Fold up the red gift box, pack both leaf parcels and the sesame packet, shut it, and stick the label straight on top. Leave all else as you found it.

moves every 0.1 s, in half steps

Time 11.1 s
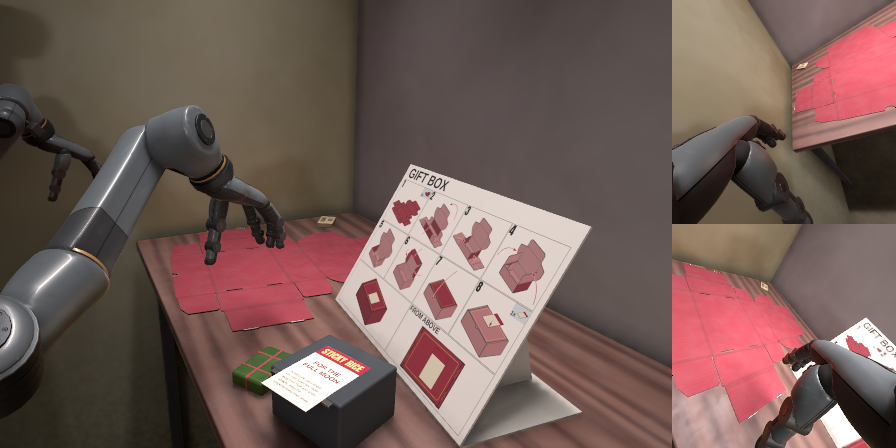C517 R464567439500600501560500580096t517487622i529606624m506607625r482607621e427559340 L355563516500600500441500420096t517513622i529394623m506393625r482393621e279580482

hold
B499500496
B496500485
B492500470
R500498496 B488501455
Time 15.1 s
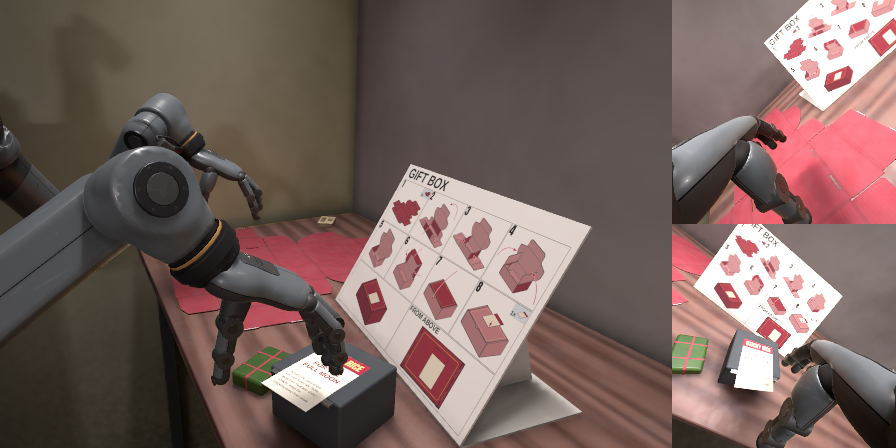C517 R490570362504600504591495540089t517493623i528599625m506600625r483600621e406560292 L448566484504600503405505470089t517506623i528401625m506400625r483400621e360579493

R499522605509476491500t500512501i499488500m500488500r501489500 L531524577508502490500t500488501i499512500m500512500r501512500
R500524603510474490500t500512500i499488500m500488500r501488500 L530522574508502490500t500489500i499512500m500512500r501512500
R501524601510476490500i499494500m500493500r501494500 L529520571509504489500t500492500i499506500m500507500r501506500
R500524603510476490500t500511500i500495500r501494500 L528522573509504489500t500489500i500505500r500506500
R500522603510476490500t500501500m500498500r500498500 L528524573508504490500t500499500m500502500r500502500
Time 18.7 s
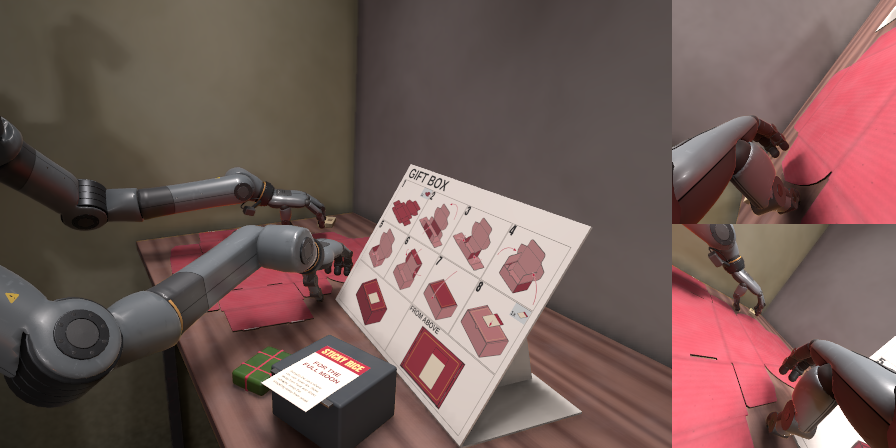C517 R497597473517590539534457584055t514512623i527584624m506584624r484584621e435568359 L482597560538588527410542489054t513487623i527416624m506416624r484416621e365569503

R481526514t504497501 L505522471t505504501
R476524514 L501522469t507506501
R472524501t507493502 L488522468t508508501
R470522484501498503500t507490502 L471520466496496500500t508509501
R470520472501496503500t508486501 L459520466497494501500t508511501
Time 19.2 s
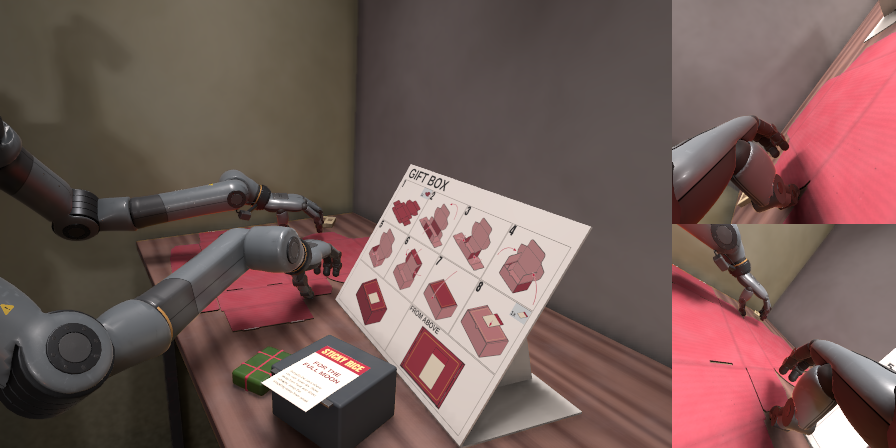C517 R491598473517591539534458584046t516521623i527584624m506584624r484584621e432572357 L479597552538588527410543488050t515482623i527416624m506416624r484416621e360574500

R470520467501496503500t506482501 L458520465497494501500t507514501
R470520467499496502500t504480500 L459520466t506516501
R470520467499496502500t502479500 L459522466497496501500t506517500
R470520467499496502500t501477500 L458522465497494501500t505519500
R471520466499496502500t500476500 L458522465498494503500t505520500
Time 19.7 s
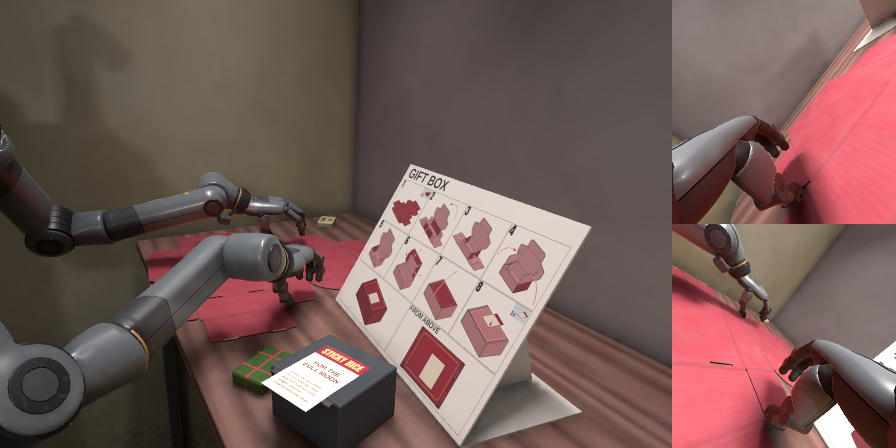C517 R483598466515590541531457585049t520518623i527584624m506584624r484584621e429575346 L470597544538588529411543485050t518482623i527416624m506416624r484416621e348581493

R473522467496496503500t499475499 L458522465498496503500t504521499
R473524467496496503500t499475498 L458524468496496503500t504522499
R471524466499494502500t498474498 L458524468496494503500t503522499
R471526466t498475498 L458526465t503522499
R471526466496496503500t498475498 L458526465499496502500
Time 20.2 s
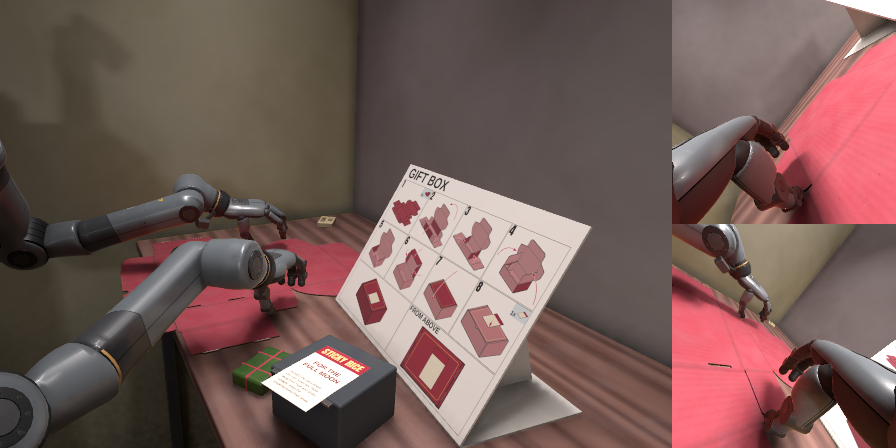C517 R476597458514590542527456586054t519513623i527584624m506584624r484584621e425576336 L459596535536588530412543481054t518487624i527416624m506416624r484416621e338586486

R471528466496496503500 L457526467497494501500t503522498
R471528466498496503500 L457528467496494503500t503522498
R473528467498496503500t500477497 L461528467t503522498
R482528479t501477497 L475528479496496503500
hold
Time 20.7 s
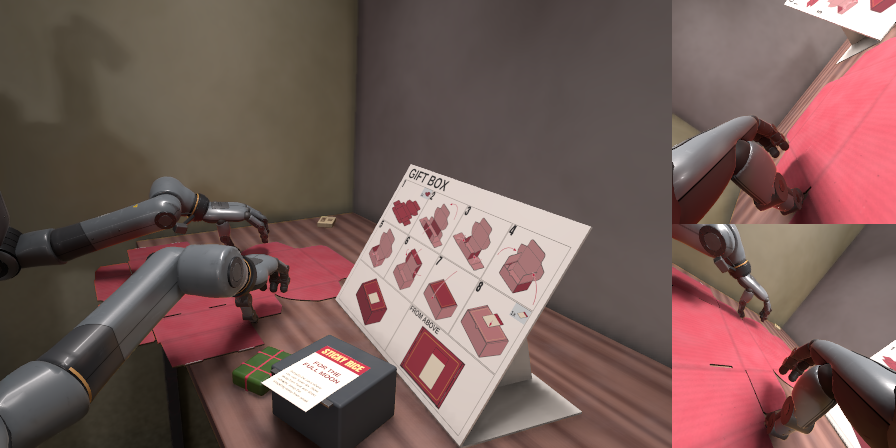C517 R469597450512590542524457587056t516511623i527584624m506584624r484584621e423576328 L448596526535588531412543478056t517489624i527416624m506416624r484416621e330588478

Rt502480497
L497528501499500502500t504520497
R499528497499500502500t503483497 Lt504519497
R499526497t503485498 Lt505519497
Rt504487498 Lt505517498
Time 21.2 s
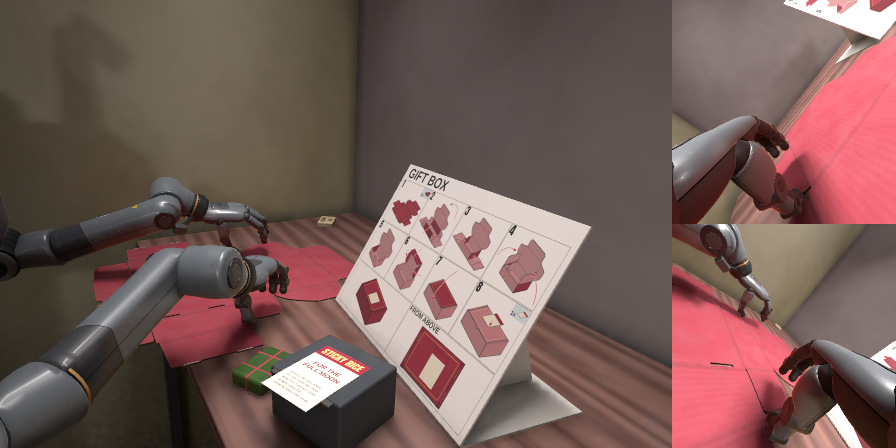C517 R469597450512590541523457587056t516511621i527584624m506584624r484584621e423576328 L448596526535588532412543478057t517489622i527416624m506416624r484416621e330588478

Lt505516498
Lt505514498
Rt504486500 L498524499
hold
R494520494 L495522497
R484518487 L487518490t506514500
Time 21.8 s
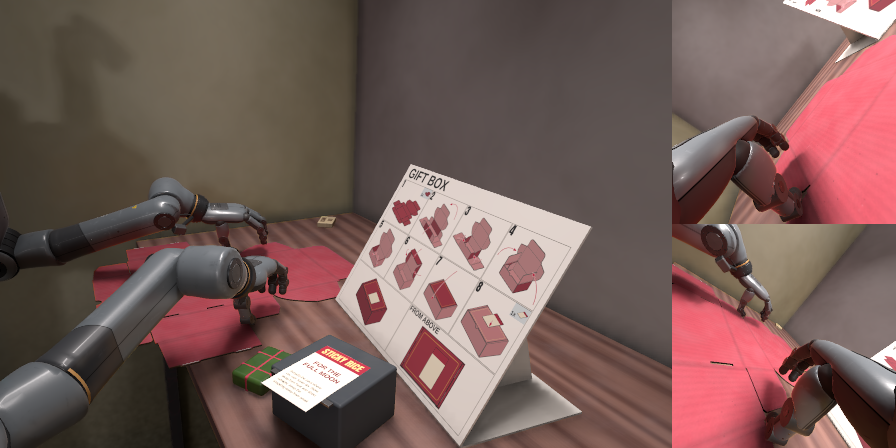C517 R468598450512591541523458588057t517511620i527584624m506584624r484584621e422576327 L448597526535588531412542478056t517489620i527416624m506416624r484416621e330588478

R482516483 L484516487
R488516489 Lt505514500
hold
L498518499
R498518499 Lt503512500
R498514499t501489499 L498516499
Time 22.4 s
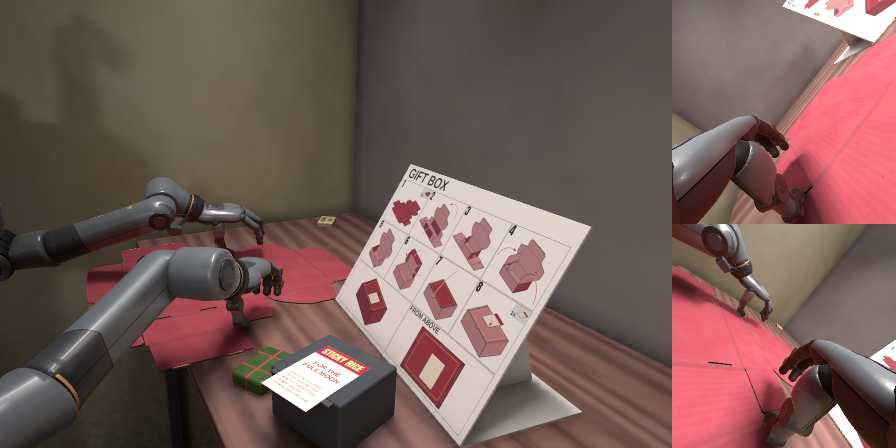C517 R466597448512591541523458587058t519509621i527584624m506584624r484584621e421577325 L446596524535588531412542478058t519491620i527416624m506416624r484416621e328588476

R498502499e491490500 L498502499t502512500e498488487
R498484499e491472500 L498486499e498470487
R498468499t499492500e494460499 L497470501e496458491
R498462499t498503502e496460500 L498462499t498498501e498460495
R500472500t498510503e497472501 L498472499t497491502e499472497
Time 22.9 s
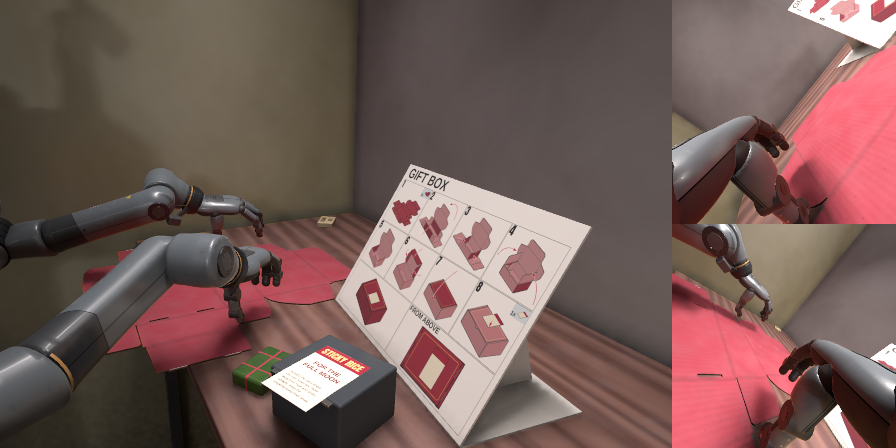C517 R466592447511591541524458587068t519499620i527584624m506584624r484584621e420569325 L446590524535589531412542477069t520502621i527416624m506416624r484416621e327581475

Rt498511503 Lt497489502
Lt498492502
hold
hold
Lt500499500
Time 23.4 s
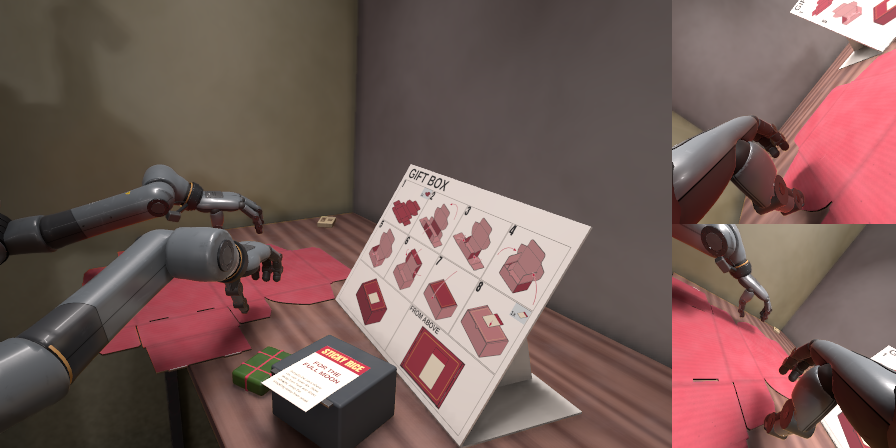C517 R466590448511591541524458587058t517509623i527584624m506584624r484584621e420568325 L446589524535589531412542477058t517491624i527416624m506416624r484416621e327579475

B498500502
B488500513
R498500499 B473499530
R491496500 L491496500 B459498548
B450497557
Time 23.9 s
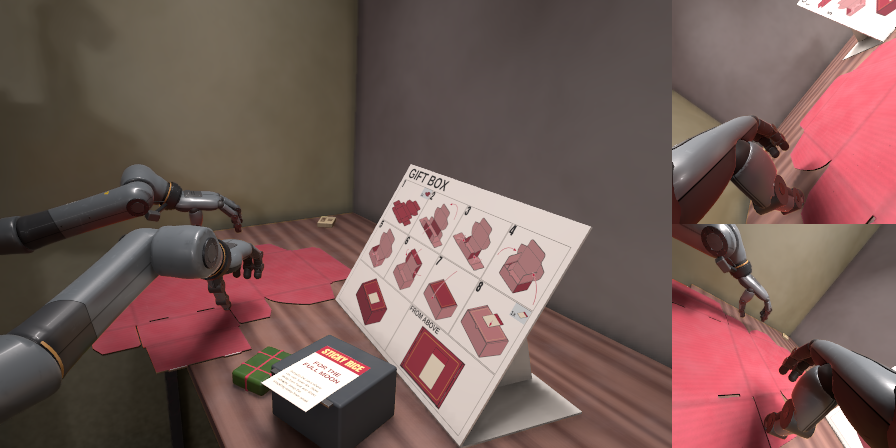C517 R457591452508591541519458589058t517509623i527584624m506584624r484584621e415568328 L432590527532589533413542472058t517490623i527416624m506416624r484416621e311579470

L491496500 B449497555
B456498547
B469499533
B485499515
R508504502 L509504500
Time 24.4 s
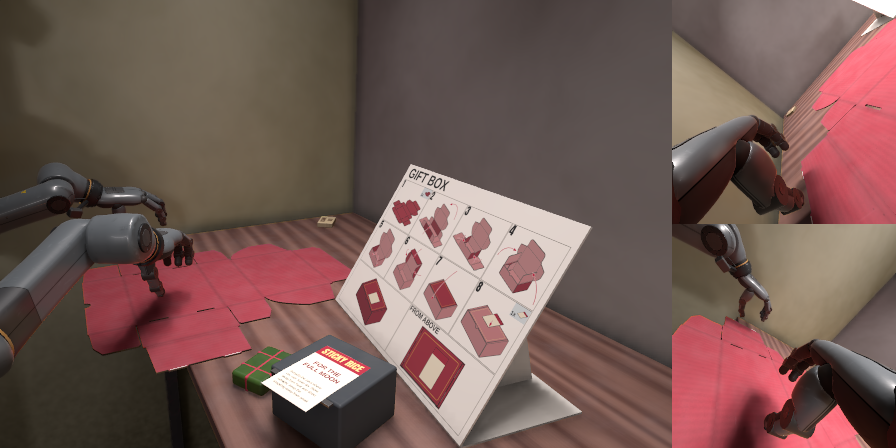C517 R422590461502590543503457590058t517509623i527584624m506584624r484584621e406568332 L385588531527588538420543458058t517490623i527416624m506416624r484416621e281579456

hold
hold
hold
L496498500
hold
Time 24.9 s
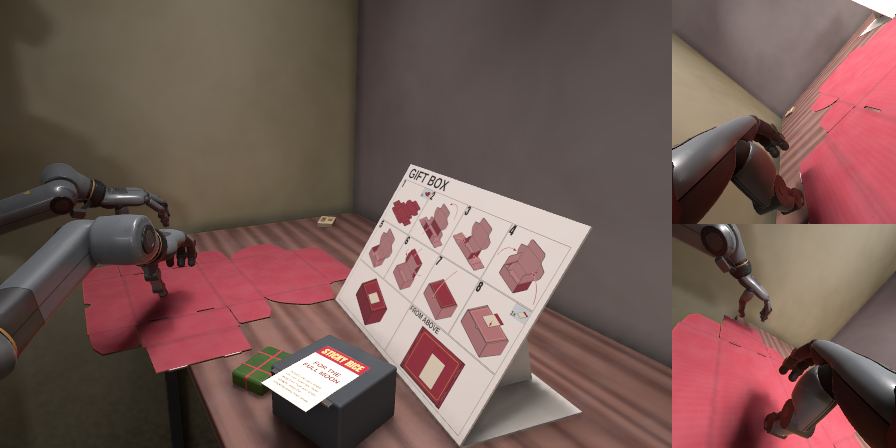C517 R424590461502591542504458590058t517509623i527584624m506584624r484584621e406568331 L387589531527589538420542458058t517490623i527416624m506416624r484416621e283579456

hold
hold
hold
R533498491505504496500 L519502465494512506500t500501500i500499500m500499500r500498500 B500500500
R564496483509508489500 L539506430490524515500t500507500i501493500m500493500r499493500
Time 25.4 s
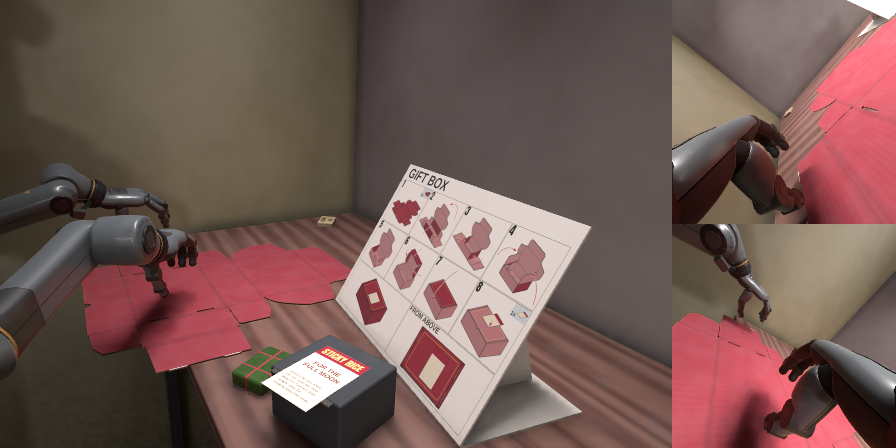C517 R424590461502590543504457590058t517510623i527584624m506584624r484584621e406568331 L387589530527589537419542459058t517490623i527416624m506416624r484416621e282579457

R578498479511508488500 L547506419488528518500t500512500i501488500m500488500r499487500
R581498478511508488500 L547508419486526517500t500517500i502484500m500483500r499486500
R578498479510508487500 L546508418486528517500t500517498i502484499m500483500r498483500
R577496481510508487500 L545506420486528517500m500488500
R577496481511508488500 L546506421487528516500
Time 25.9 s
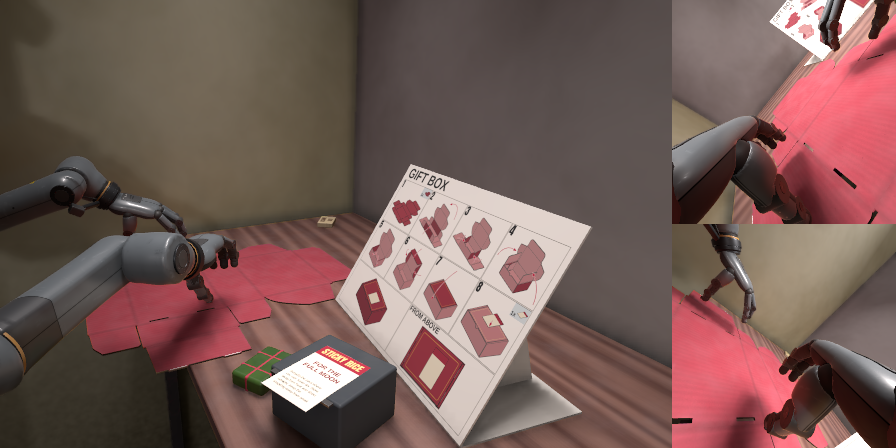C517 R448589455517584551505447585058t517510623i527584624m506584624r484584621e410563326 L401592505518597518404521480096t517511622i529395624m506395625r482395621e289577466

R577496481511508488500 L547508419487528516500
R578498479511510488500 L547508419486526517500t500501500
R577500481511510488500 L547508419486526517500
R571508484509508489500 L543518426487526516500
R561518488508506490500 L538528436489522512500
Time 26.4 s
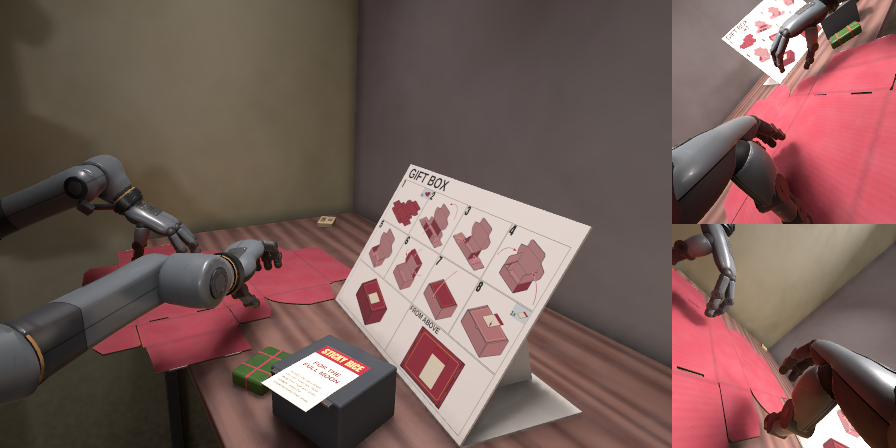C517 R468588450529577557505439579058t517510623i527584624m506584624r484584621e414559325 L412594485506600505400506501096t517513622i529394623m506393625r482393621e303576472

R537514495 L520530463492512507500
L507526488
L498524499
L496526500
R500502500 L497526501
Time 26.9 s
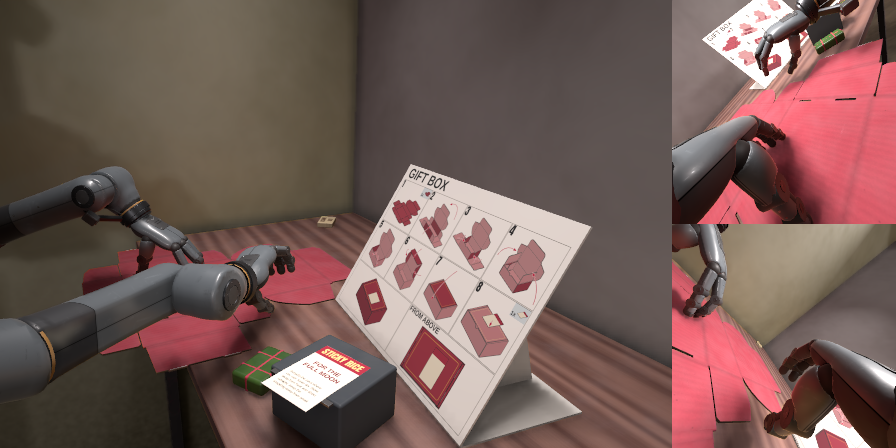C517 R474590449533574559505437577058t517510623i527584624m506584624r484584621e416557325 L416600478504600500400504509096t517513622i529394623m506393624r482393621e306576471

hold
R503504502
hold
Lt501498501
Lm500499502
hold
R505504503
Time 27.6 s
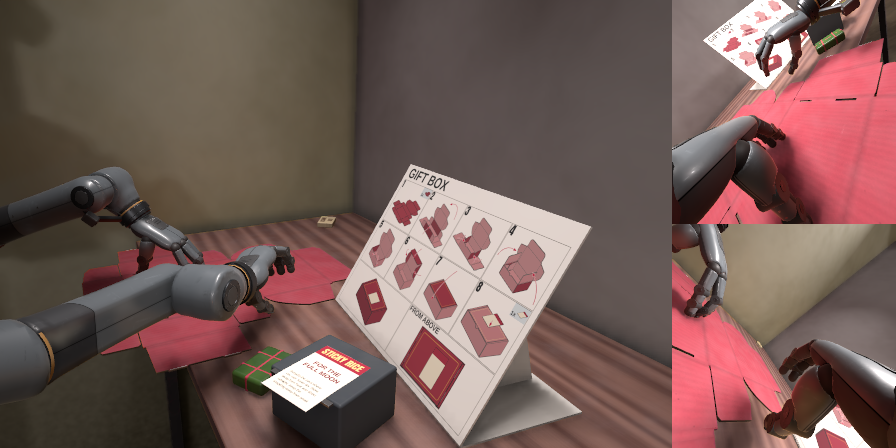C517 R474590449533574559505437577058t517510623i527584624m506584624r484584621e416557325 L416600478504600500400504509096t517513622i529394623m506393625r482393621e305576471

R505504503
hold
R503502504500500500500 Lt501498501
hold
L497524501502500501500
R502504501 L495524497509500489500
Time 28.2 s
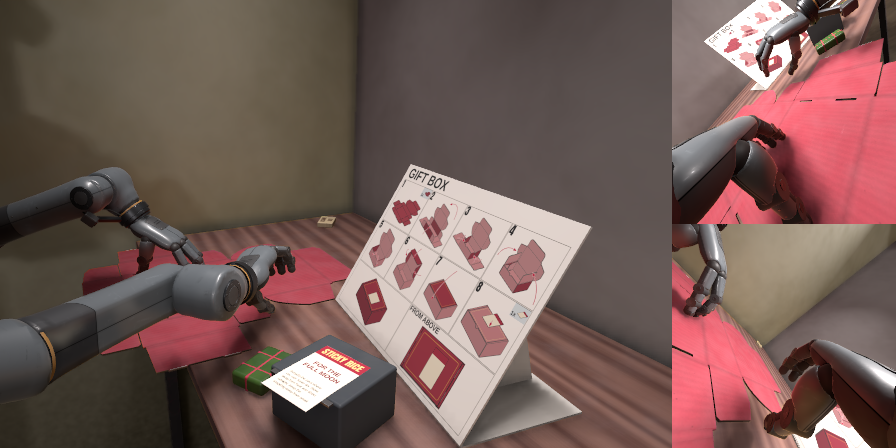C517 R474590449533574559505437577058t517510623i527584624m506584624r484584621e416557326 L416600478506600501401506509096t516514621i529394623m506394625r482393621e305577471

L492522493513502480500m500498500e457514470
L490520494514502476500t502496502
L490522497513500473500t503495502
L492522498513500473500
R498502512 L494524499510500478500t504495502m500501499
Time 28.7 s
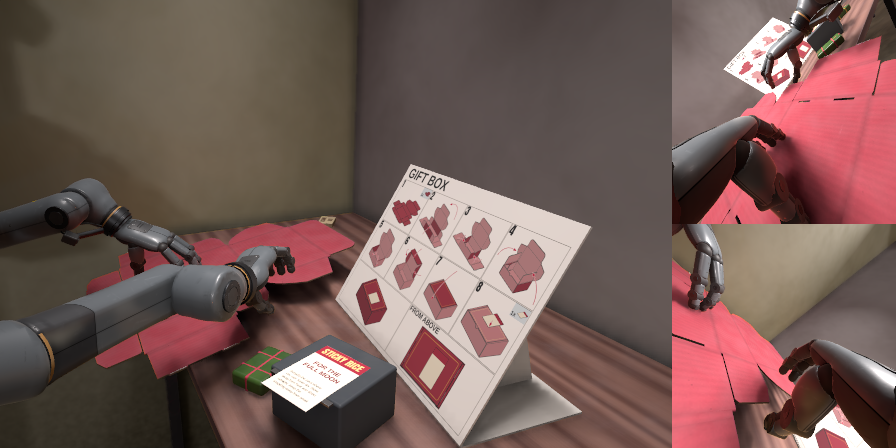C517 R474590449533574559505437577058t517510623i527584624m506584624r484584621e416557325 L415599477527595515404525511096t515514621i529394623m506391625r482393621e294579463

R485500531498498499500 Lt505495502
R474494538498494499500 Lm500502500
R472484530498490499500 L500526504t506494502m500503501
R472472517496490500500
R469462510493488501500 Lt506493502m500504501
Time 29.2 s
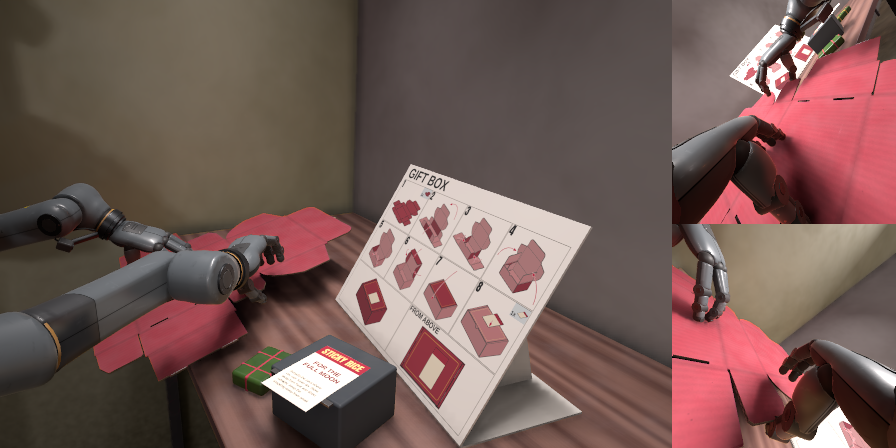C517 R469587455531574559500438578061t513506623i527584624m506584624r484584621e417557328 L415598476531594517405529512096t515515621i529394623m506391624r482393621e292580462

R464458507488486500500t505505501 Lt507493503
R459462507484486500500t506505501 Lt507492503m500504501
R469472519482486504500t505504500 L503526504496500503500t508492503m500505502
R483490543477488512500t504503500 L504526505490500513500t508492503
R494504561472488517500 L506528506487500520500m500507502
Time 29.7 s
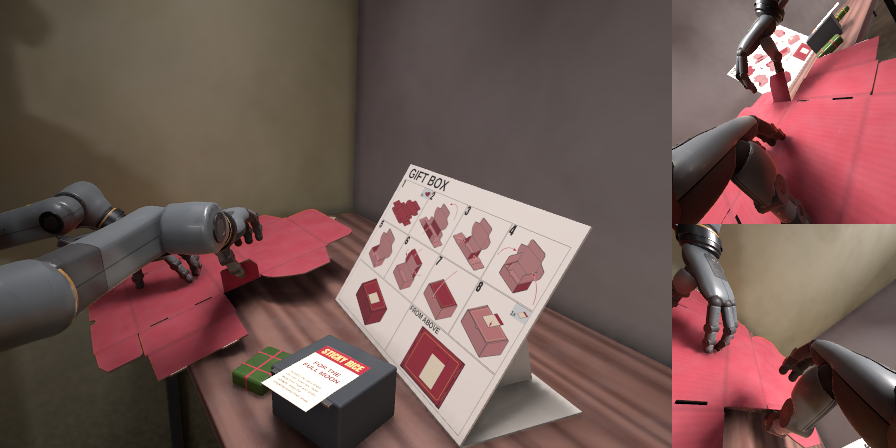C517 R459578458523582552490449585057t518511624i527584624m506584624r484584621e426545330 L415599477529594516404527512096t516514621i529394623m506390624r482393621e294579464

R497516567471488518500t501502500 L506528506484498521500
R498524565474490518500 L503528506484498521500t507492503
R498530561475488516500t499501500 L503528506486498522500m500507502
R497538555475488516500t499501500 L504528505487498523500t507491503
R495542554475488516500t499501500 L504528505487498523500t507491503m500508501
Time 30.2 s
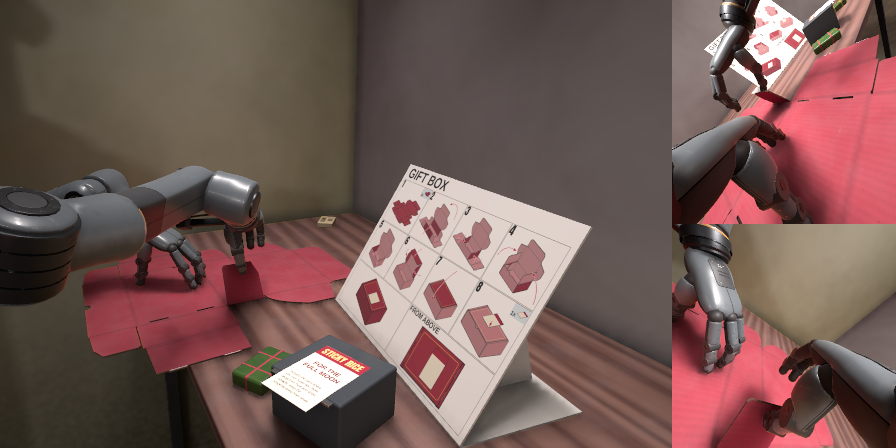C517 R457585475503596529486472595057t519511624i527584624m506584624r484584621e431536355 L416600477506600505401505511096t517514621i529394623m506392625r482393621e305577471

R491544545480488512500t499501500 L501528503491498516500m500507501
R487542536488490505500t498501500 L496530503494496510500
R489542528493494501500 Lt501496501
R492544523 L496530503498498508500
R495538518498500499500t499500500 Lt500497501
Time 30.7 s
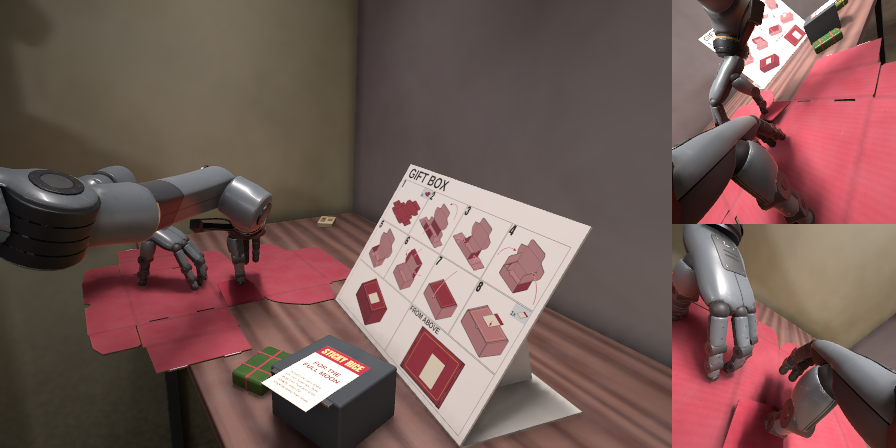C517 R453595483496598517480482596057t517511624i527584624m506584624r484584621e426537373 L417600477502600501401502510096t521510623i529394623m506393624r482393621e307576471

Lt499498501m500506503
hold
Lt498499500
R508502493502502501500t501503500 Lt498500500
R521476475504506500500t501503501 L496530503t498500500m500506503
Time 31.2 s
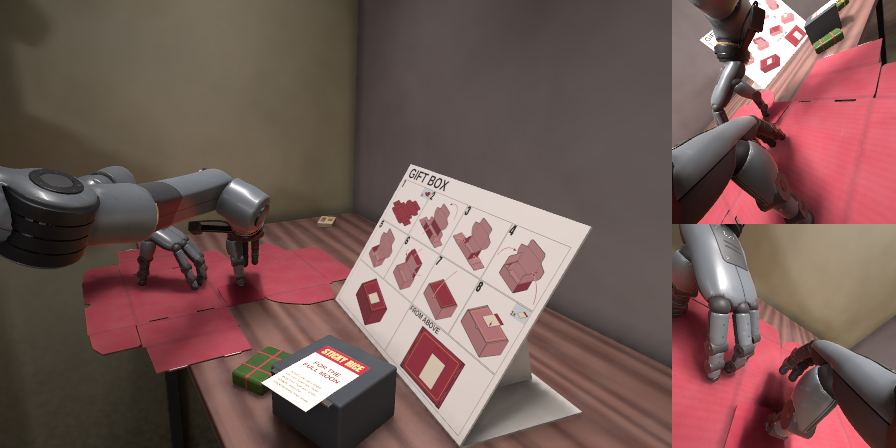C517 R452596484497599516480484597057t516510623i527584624m506584624r484584621e426537374 L417600477503600501400503509096t520510623i529394623m506393624r482393621e307576471

R534454459509514500500 Lt497500500
R541452447512522502500
R531468456510520503500t500499500 Lt497501499
R517488482 Lt497501499
Lt497501499m500505502
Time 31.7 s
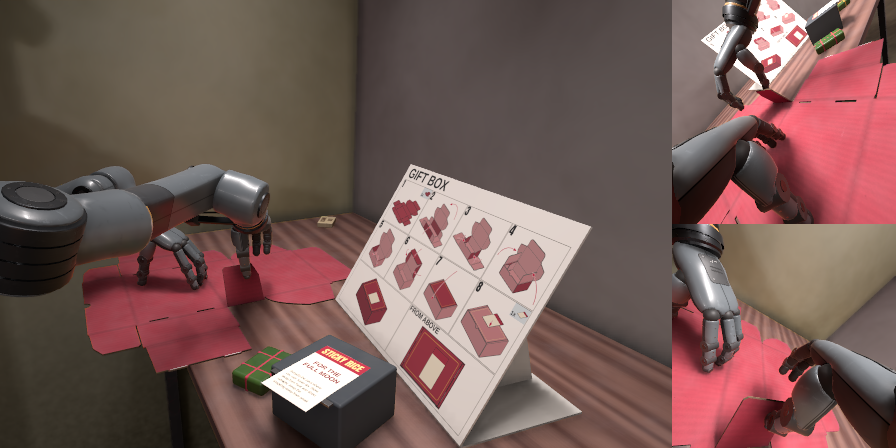C517 R460586473499597524494476597056t517511624i527584624m506584624r484584621e431536357 L417600477503600501400503509096t518511622i529394623m506394625r482393621e307577471

Lt497501499
R503504504 Lm500504502
hold
Lt498500500
R503506504 Lt499499501
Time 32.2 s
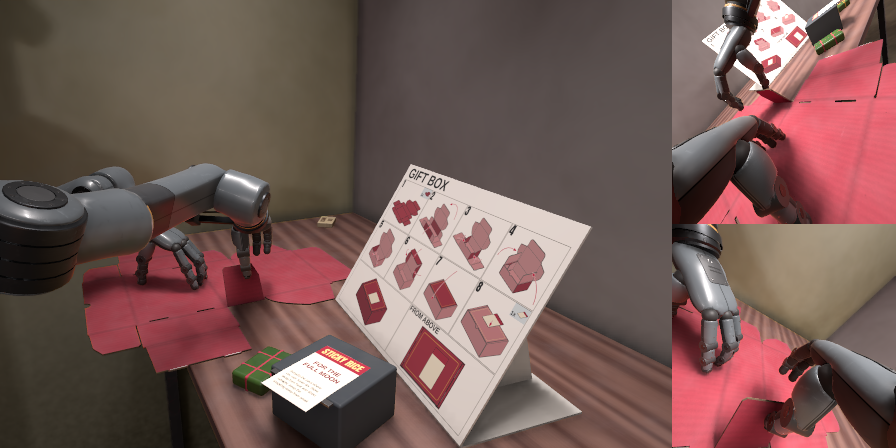C517 R460586474499597524494476597057t516510624i527584624m506584624r484584621e431536357 L417600477504600501400504509096t516512621i529394623m506394625r482393621e306577471

Lt499498501
Lt500497501
Lm500503502
hold
Lt500498500
hold
Lm500503501
hold
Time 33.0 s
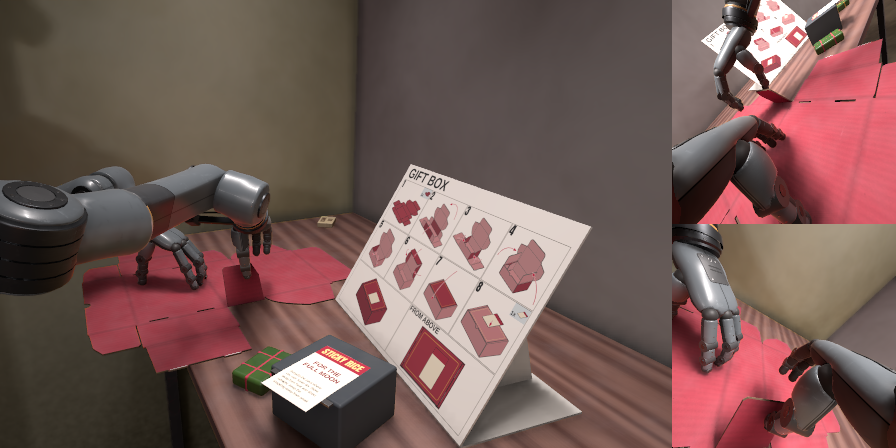C517 R459587474499597524493476597057t516510624i527584624m506584624r484584621e431536357 L417600477504600501400503509096t516511622i529394623m506393625r482393621e306577471

Lt501497500
hold
hold
Lt501497501
Lt501496501
hold
Lt501496501m500504503
hold
hold
Lt501497501
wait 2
Lt502497501m500504502
